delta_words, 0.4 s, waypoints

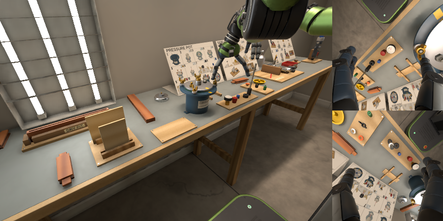R 446 186 903, 0 100 0, -15 0 -99, 126, tips 0 -80 142, 12 79 144, -12 79 144. L 296 248 747, 20 98 -6, -94 21 27, 126, tips 0 80 143, 12 -74 147, -12 -74 147. Base. Camera 428, -2 50 87, 100 4 0

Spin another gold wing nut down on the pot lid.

R right 1t500499500i500500500m500500500 L right 19 down 1 near 25 tipaway 0t500494503i500500499m500501501 B500500500
